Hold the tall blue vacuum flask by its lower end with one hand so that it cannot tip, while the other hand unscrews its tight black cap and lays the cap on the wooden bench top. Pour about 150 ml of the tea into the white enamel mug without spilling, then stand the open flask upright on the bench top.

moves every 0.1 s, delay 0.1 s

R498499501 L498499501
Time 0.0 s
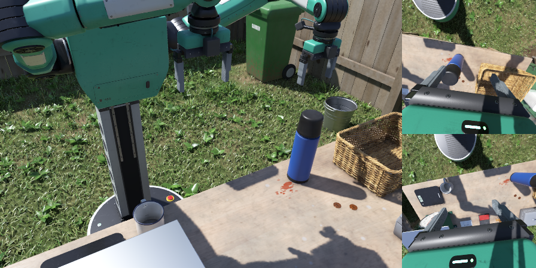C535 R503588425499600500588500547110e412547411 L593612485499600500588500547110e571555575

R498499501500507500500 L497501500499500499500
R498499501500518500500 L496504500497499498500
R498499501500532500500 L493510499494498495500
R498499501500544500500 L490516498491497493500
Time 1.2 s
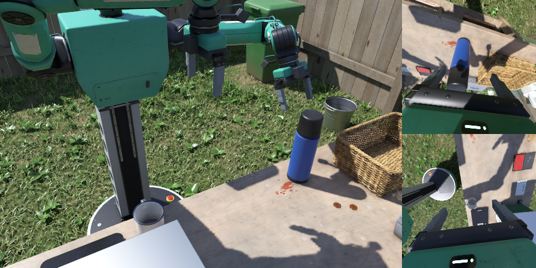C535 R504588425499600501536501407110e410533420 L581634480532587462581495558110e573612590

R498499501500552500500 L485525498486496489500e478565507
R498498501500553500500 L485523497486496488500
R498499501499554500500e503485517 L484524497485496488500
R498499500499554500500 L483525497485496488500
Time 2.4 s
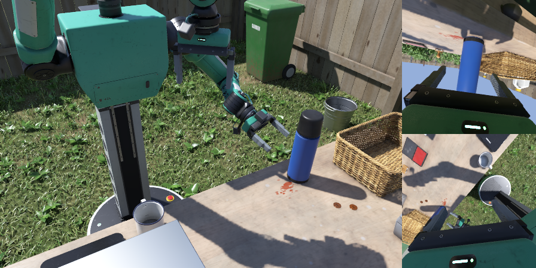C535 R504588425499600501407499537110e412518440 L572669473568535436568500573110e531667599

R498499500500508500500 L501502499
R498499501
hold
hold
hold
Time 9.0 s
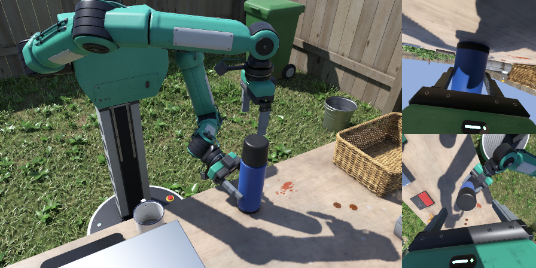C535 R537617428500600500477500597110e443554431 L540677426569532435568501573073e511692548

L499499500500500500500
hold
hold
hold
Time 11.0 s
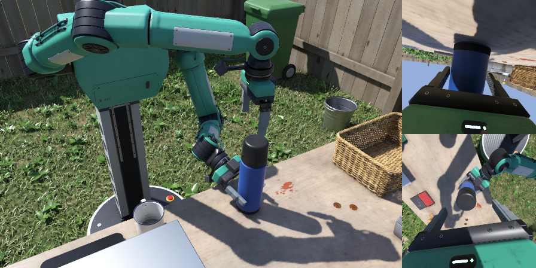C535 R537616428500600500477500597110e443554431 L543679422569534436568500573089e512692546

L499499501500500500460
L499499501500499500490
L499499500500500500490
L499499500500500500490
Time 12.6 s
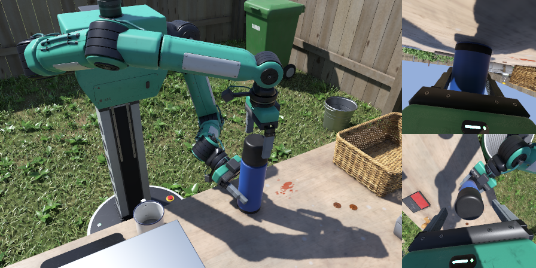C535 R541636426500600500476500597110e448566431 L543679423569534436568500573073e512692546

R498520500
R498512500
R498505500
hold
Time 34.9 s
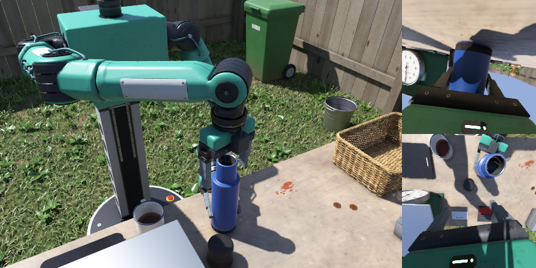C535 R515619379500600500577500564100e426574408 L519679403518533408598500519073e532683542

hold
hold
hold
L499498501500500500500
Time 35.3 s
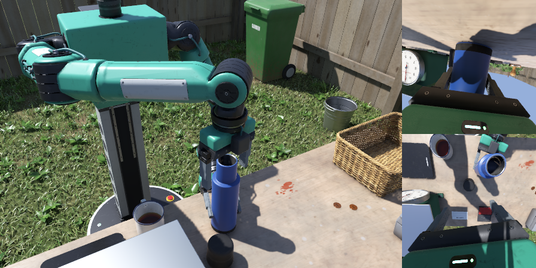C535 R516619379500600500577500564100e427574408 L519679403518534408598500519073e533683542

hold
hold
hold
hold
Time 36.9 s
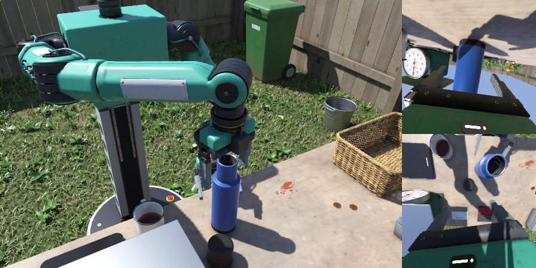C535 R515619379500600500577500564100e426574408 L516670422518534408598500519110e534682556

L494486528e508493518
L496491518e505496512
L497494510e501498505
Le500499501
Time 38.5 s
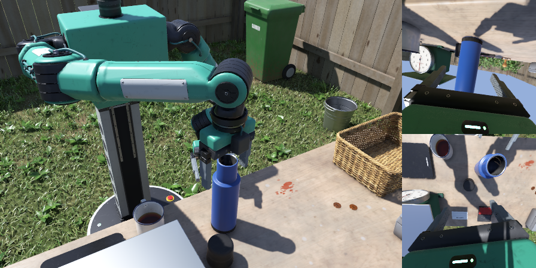C535 R516619379500600500577500564100e427574408 L514667429518534408598500519110e536680562

hold
hold
hold
hold
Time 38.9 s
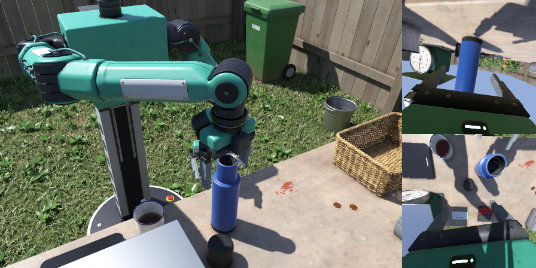C535 R516619379500600500577500564100e427574408 L514667429518534408598500519110e536680562

hold
hold
hold
hold
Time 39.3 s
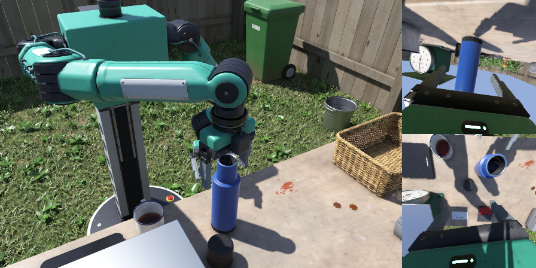C535 R516619379500600500577500564100e427574408 L514667429518534408598500519110e536680562

hold
hold
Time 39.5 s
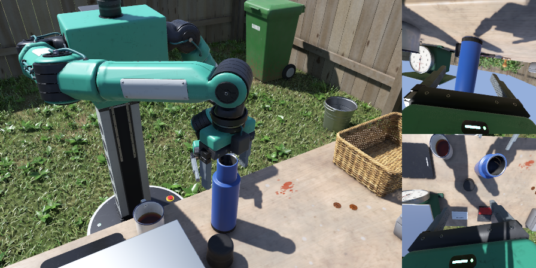C535 R516619379500600500577500564100e427574408 L514667429518534408598500519110e536680562

hold
hold
hold
hold
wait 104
done
